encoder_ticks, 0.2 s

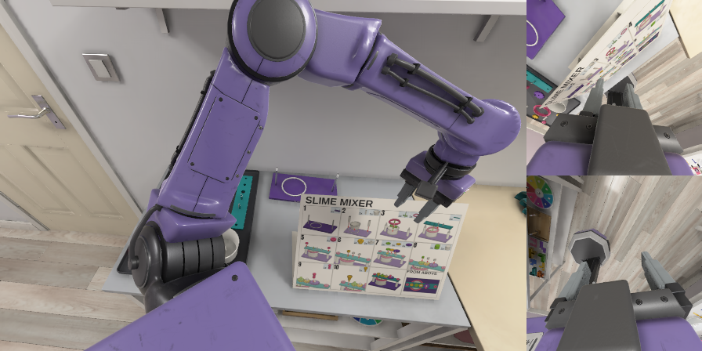R joints 170 -19 -34 129 44 -65 -31, 348 -377 324, 0 0 -100, 0 -100 0, 94. L joints 146 16 31 94 -11 -76 56, 520 146 324, 1 0 -100, 1 -100 0, 38. Torso joints 776. Base. Head 58 46. Camera 93 68 733, 37 59 -72, 85 -53 0
3977,1835,1660,3519,2548,1309,1698,94,3707,2229,2400,3118,1922,1181,2690,38,776,0,0,2048,2708,2574

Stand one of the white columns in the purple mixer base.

3978,1833,1660,3520,2548,1308,1699,94,3796,2341,2328,3241,1865,1193,2662,38,775,0,0,2048,2707,2575
